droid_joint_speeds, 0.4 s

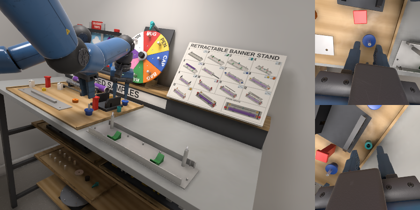R joints -18 37 65 4 -93 -26, 645 -16 1012, 13 12 -98, 70 -71 0, 38. L joints -23 16 101 -4 -107 20, 519 43 1019, 18 0 -98, -3 -100 0, 30. Torso joints 805. Base. Camera 49 -564 1258, 82 48 -32, 54 -83 15

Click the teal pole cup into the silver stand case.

[0.01, -0.02, -0.32, 0.02, 0.34, -0.03, 0.67, -0.01, -0.01, 0.02, 0.00, -0.01, 0.00, 0.68, 0.000, 0.000, 0.000, 0.000]
